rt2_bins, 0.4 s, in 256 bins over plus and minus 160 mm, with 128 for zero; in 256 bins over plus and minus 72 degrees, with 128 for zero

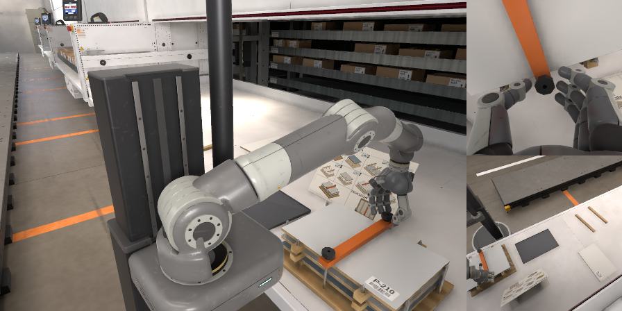R 106 740 723, 0 0 -100, -91 41 0, 48, tips 0 -37 176, 30 34 178, 0 34 178, -30 34 178. Base. Camera 503 -238 1342, -73 55 -39, 61 79 -1

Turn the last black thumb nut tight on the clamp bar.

0 128 129 128 128 128 201 193 128 132 128 128 123 128 128 124 128 128 125 128 128 128 128
